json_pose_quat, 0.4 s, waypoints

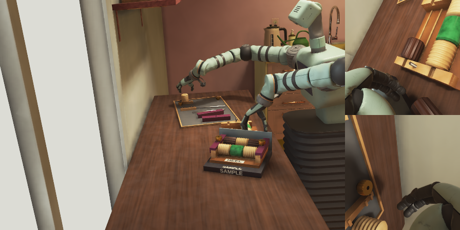R 676 -406 91, 1 -64 -77, 100 3 -1, 55, tips 13 6 105, 20 73 106, 5 73 105. L 382 290 87, -11 15 -98, -93 34 15, 62, tips 13 -2 105, 18 -77 105, 3 -76 105. Base. Camera 598 1672 625, 8 -95 -31, -100 -5 -8
{"right": {"position": [0.676, -0.406, 0.091], "rotation": [0.243, 0.652, 0.677, -0.241], "gripper": 0.055, "thumb": [0.013, 0.006, 0.105], "index": [0.020, 0.073, 0.106], "middle": [0.005, 0.073, 0.105]}, "left": {"position": [0.382, 0.290, 0.087], "rotation": [0.002, 0.569, -0.818, -0.091], "gripper": 0.062, "thumb": [0.013, -0.002, 0.105], "index": [0.018, -0.077, 0.105], "middle": [0.003, -0.076, 0.105]}, "base": [0.000, 0.000, 0.000]}

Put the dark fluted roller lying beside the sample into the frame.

{"right": {"position": [0.689, -0.432, 0.090], "rotation": [0.273, 0.641, 0.667, -0.264], "thumb": [0.013, 0.005, 0.105]}, "left": {"rotation": [0.002, 0.573, -0.814, -0.090], "index": [0.018, -0.076, 0.106], "middle": [0.004, -0.077, 0.105]}}
